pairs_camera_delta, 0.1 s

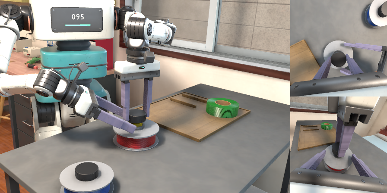R -57 73 929, 82 43 39, 26 32 -91, 109. L -27 54 932, -4 95 32, -86 13 -49, 60. Base. Camera 443, 4 -95 -32

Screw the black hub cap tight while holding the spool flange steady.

R: position x=+0 y=+0 z=+0 | L: position x=+1 y=+10 z=+3 rotation rx=+0.0 ry=+0.0 rz=+0.0 grip=-10 | base forward=+0 left=+0 turn_left=+0.0
